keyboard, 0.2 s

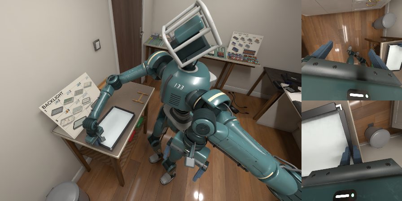R -302 841 456, 0 100 0, -38 0 -92, 11. L 133 498 191, -14 97 -19, -79 0 61, 110. Base. Camera 884, 4 69 72, 100 -5 0

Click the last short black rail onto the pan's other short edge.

R> f6 x11
